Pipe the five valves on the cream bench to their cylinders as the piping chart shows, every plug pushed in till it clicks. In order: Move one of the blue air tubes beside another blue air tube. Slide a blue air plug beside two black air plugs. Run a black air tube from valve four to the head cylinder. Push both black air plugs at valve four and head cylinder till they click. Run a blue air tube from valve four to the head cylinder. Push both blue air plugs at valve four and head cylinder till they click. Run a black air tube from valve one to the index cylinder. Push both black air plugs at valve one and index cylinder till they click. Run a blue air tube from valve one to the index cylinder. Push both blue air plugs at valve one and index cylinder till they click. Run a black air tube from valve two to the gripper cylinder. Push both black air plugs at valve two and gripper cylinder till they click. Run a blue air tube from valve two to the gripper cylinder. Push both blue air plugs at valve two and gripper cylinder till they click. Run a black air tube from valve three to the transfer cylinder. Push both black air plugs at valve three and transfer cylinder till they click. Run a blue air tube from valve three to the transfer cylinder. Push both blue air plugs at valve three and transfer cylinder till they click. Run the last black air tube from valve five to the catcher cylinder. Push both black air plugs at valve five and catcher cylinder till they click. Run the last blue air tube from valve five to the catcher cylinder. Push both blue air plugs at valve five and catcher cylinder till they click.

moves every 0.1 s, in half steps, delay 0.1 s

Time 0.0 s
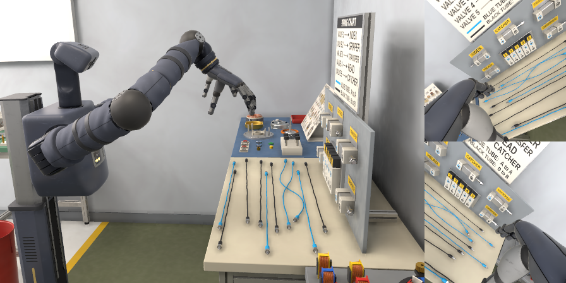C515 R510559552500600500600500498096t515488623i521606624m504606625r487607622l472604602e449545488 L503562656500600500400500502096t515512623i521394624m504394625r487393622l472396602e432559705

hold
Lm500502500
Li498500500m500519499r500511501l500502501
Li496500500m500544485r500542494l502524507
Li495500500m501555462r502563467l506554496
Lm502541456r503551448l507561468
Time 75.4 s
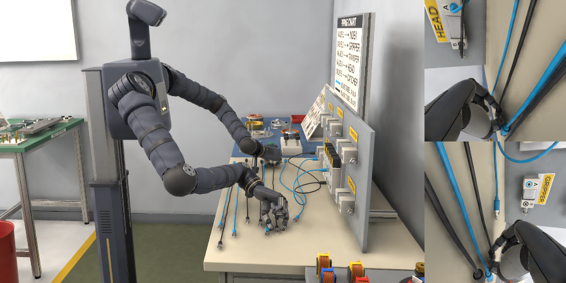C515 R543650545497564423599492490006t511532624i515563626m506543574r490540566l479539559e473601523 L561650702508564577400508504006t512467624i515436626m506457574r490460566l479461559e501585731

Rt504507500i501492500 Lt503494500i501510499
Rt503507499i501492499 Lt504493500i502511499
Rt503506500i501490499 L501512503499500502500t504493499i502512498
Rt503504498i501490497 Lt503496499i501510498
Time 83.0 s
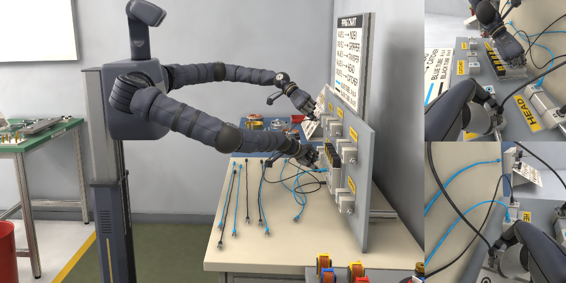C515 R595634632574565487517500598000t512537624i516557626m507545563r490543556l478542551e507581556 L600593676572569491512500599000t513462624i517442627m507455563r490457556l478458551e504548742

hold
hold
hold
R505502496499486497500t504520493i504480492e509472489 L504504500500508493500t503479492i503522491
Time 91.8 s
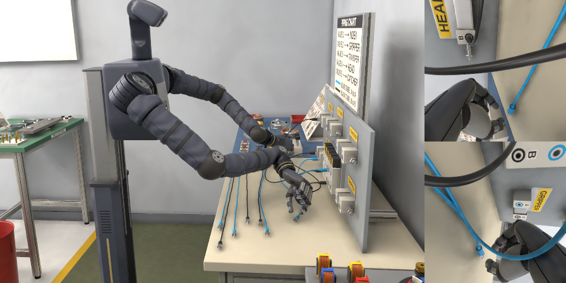C515 R561644561468565431588493452008t515530624i515564626m506544574r490540566l478539560e494602556 L579643715520564574402507520008t515470624i515437625m506457574r490460566l478461559e500574739

L500500500
hold
R500504500 L498506499
R500514500500498500500 L498516496500504500500
R499524502 L498526496500506500500
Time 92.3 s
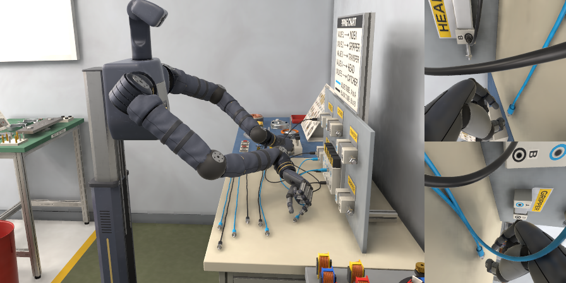C515 R562644561468565431588493452008t515530624i515564626m506544574r490540566l478539560e494602556 L579644715520564574402507520008t515470624i515437625m506457574r490460566l478461559e500574739

R499528502 L497532498500506500500
R499526502498498499500 L498530496500506500500
R500522500 L498524499500504500500
R500514500 L498516499
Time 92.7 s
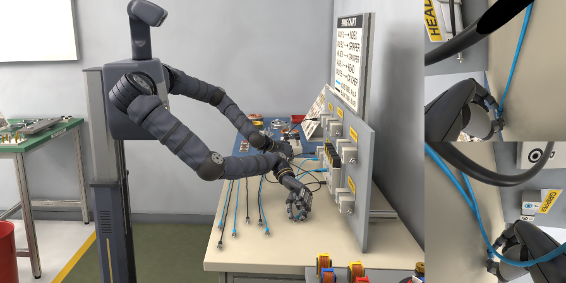C515 R562650562469564430588492454008t514531624i515564626m506544574r490540566l478539560e493603558 L579650714523564574403507524008t513469624i515437625m506457574r490460566l478461559e500577738

Rt502499501 L500512500497502501500t504501501
Rt504499502 L500510500i500501500
Ri500499500 Lt505501501
Rt505498501 Lt506502501
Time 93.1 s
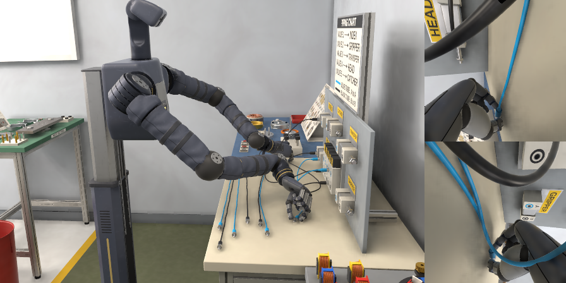C515 R561650562469564430588492454007t511532624i515564626m506544574r490540566l478539560e493603559 L578650714524564573404508525007t511469624i515436626m506457574r490460566l478461559e500577738

Rt504505500i501493499 Lt504496501i501506500
Lt504495500
Lt504494500i501507500
Rt503506500i501493500 Lt503493500i501509499
L499512502t503494500i501510499
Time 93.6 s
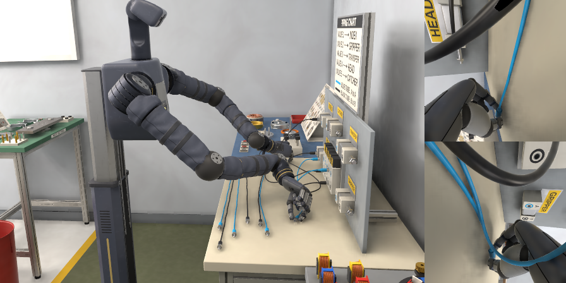C515 R562650562469564430588492454003t512535624i515561626m506544574r490540566l478539560e493603559 L578650714524564573404508525004t512466625i515438627m506457574r490460566l478461559e500577738

Rt503501500i501496499 L499512502501500503500t503498500i502511499
R499510497501500503500t504509498i502490497r500500499l501500499 Lt504494498i502511497m500500499
Rt504514496i503484495m500500497r500500497l501500497 Lt504489496i503516494m500500497r500500497l501499498
Rt504518494i503480493 Lt505483494i503518493
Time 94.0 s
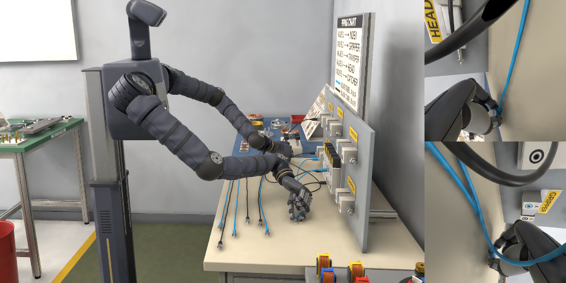C515 R562650562470564429589492454000t512537625i515560626m506544574r490540566l479539559e493603559 L579650714525563573404508525000t512464625i516442627m506457574r490460566l478461559e500577738

Rm500500497r500500497l501500497 Li503517493m500500497r500500497l501499497
R498504499m500500497r500500497l501500498 L496508502t504483495i504520493m500500497r500500497
R498494499m500500497l500500498 L496498502m500500497l500500498
R500482500m500500497r500500497l500500498 L497486501t503484495i503521493m500500497r500500497l500500498e500484507
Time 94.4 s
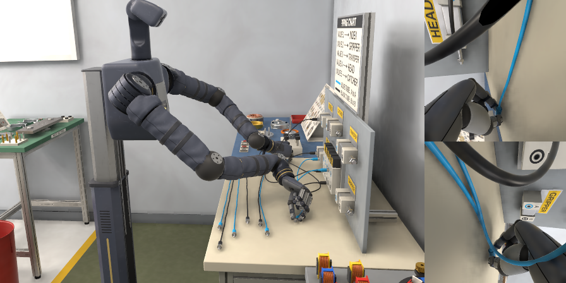C515 R562650562470564429589492454000t512538624i515560627m506544570r490540562l479539556e493603559 L579650714525563573404508525000t513462624i516441627m506457570r490460562l479460556e500577738

R502468501t504514495i503484494m500500497l500500498 L498474499
R500462500t503510497i502488496m500500497r500501497l500501498 L500462500t503486495i501518493m500500497r500499497l500499498
R498464499t503509498i502490497m500500497 L498462499t503490497i502513496m500500497l500499498
R500474500l500501499 L498472499t503491497i502511496l500499498
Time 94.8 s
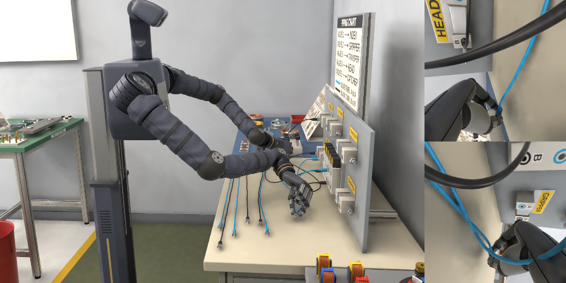C515 R562645562469564430589493454000t513537625i516558626m506544567r490540559l479540553e493602557 L578645714524564573404507525000t513463625i515442627m506457567r490460559l479460554e499574740

Rr499502499 L500488500i502510497m500499499r499499499
Rl500501500 Lt503489497
R500500500
hold
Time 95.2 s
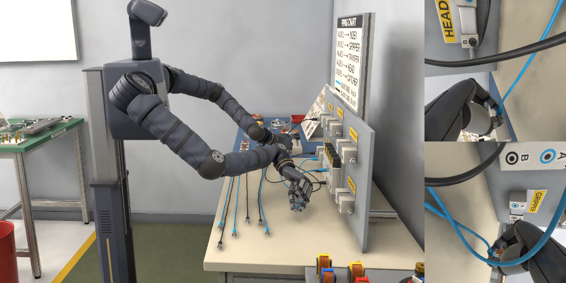C515 R562641562469564430589493454000t514536625i516559626m506544565r490542557l478541552e494601556 L578641714524564573403507525000t513464625i516442627m506456565r490458557l478459552e499573741

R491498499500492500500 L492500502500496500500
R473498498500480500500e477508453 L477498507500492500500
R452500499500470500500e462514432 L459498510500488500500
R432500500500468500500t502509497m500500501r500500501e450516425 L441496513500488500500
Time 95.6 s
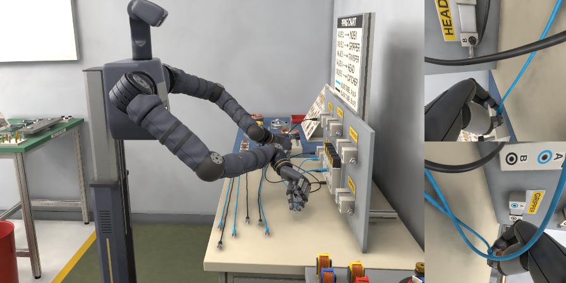C515 R560641562474564428591492460000t514536625i516559626m506544565r490542557l478541552e491602551 L576641715522564574403507523000t514464625i516442627m506456565r490458557l478459552e499573741

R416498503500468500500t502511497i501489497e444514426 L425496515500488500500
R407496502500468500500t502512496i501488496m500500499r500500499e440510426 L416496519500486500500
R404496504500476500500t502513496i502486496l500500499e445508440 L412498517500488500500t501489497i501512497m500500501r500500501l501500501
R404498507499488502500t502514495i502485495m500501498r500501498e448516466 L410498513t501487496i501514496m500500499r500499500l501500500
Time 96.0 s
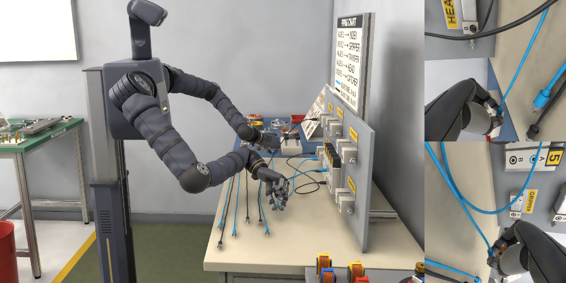C515 R544640562493564424598492484000t514537625i516558626m506544565r490542558l478541553e480605535 L561641718515564575401507513000t514464625i516442627m506456565r490458557l478459552e493572746

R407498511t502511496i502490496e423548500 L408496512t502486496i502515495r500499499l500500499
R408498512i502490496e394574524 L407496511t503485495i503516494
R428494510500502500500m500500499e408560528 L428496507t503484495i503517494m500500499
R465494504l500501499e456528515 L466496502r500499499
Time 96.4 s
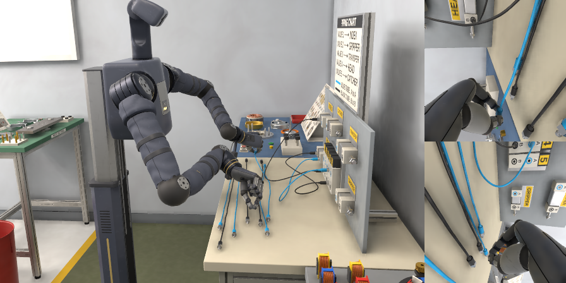C515 R524640564497564424599493490000t515542624i517552625m506545564r490543556l478541551e463614533 L541640720513564575401507511000t513464625i516442627m506455564r490458557l478459552e484570753

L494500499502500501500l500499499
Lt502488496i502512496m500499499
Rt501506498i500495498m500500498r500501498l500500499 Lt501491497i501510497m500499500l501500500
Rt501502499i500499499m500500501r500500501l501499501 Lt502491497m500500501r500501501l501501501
